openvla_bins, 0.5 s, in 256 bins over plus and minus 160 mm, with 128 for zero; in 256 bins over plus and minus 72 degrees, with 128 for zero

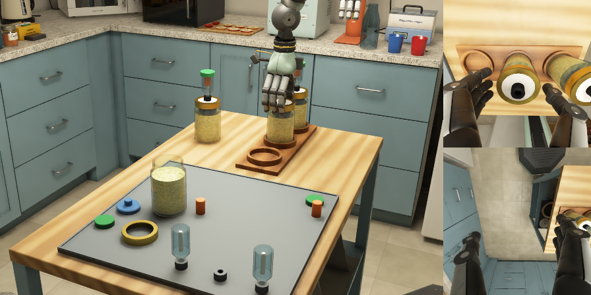R 427 -449 1736, -1 92 40, -33 38 -87, 126, tips 0 -75 145, 23 74 147, 0 74 147, -23 74 147. L 169 -127 1479, 0 92 38, 49 -33 81, 88, tips 0 55 145, 23 -51 147, 0 -51 147, -23 -51 147. Base. Camera 615, 1 -92 -40

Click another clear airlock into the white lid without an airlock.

128 128 128 128 128 128 255 128 128 128 128 128 128 128 128 128 128 128 128 127 102 112 128 126 127 137 128 117 128 128 134 128 128 136 128 128 136 128 128 128 128
